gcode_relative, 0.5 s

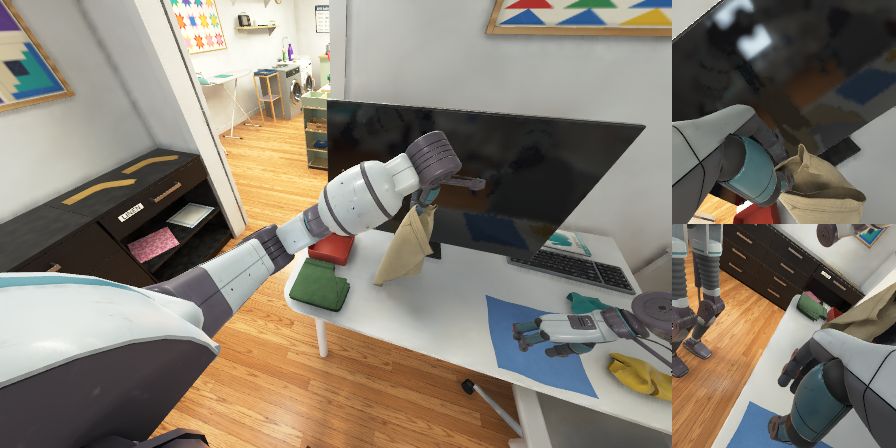R 532 -368 419, 0 0 -100, -11 99 0, 43, tips 21 26 153, 30 90 155, 6 90 154. L 679 35 656, 5 1 -100, -99 -12 -5, 0, tips 24 -53 151, 30 -73 155, 6 -70 153. Base. Head 25 43. Camera 100 35 1080, 66 31 -68, 43 -90 0

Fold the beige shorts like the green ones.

T1 G91 G1 X0.0 Y0.0 Z0.0 A0.0 B0.0 C0.0 S43.1
T2 G91 G1 X63.3 Y-2.8 Z-15.8 A0.3 B-1.5 C0.0 S0.0
